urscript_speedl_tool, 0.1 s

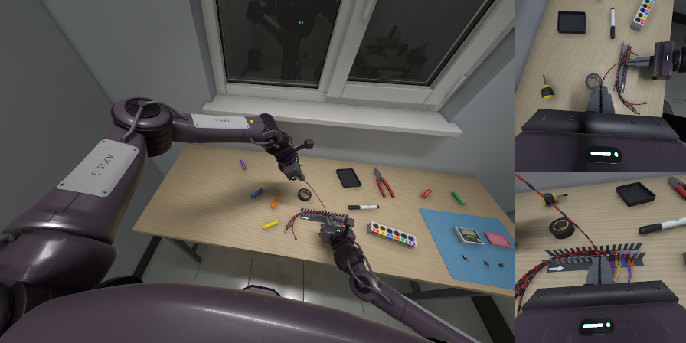R 300 688 295, 12 57 81, 99 0 -15, 3. L 174 538 413, 55 84 -2, -3 0 -100, 2. Camera 711, 0 77 63, 100 0 0

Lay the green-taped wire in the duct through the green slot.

speedl(in_tool([-0.008, 0.001, 0.005, 0.00, 0.00, 0.00]), a=5) # right
rq_move(246) # right
speedl(in_tool([-0.131, 0.076, 0.017, -0.03, 0.04, 0.04]), a=5) # left
rq_move(247) # left
